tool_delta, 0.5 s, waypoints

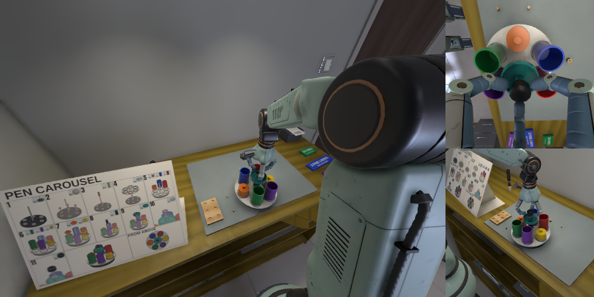R 160 482 441, 0 100 0, 18 0 98, 38, tips 0 -27 133, 24 13 133, -24 13 133. Base. Camera 649, 0 62 78, 100 0 0

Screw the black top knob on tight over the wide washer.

R500500500500500375499t500500500i500500500m500500500 B500500500
